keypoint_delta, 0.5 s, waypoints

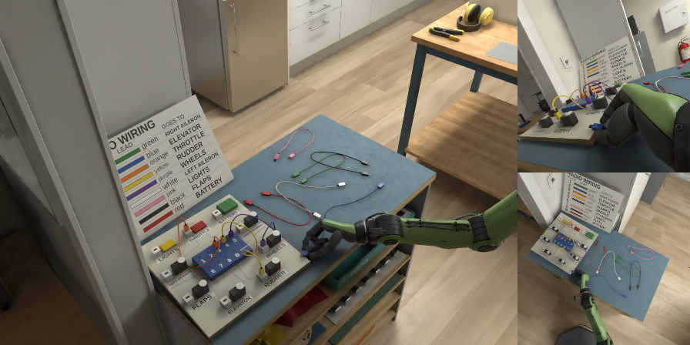R 94 1038 859, -75 46 -48, -63 -27 73, 6, tips 15 31 124, 16 60 125, 6 43 73, -10 40 64. Base. Camera 1941, -3 66 75, 100 4 0

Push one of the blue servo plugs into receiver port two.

R497506498503500498498498504t500499501i499503500m500500501r500500502 B500500500
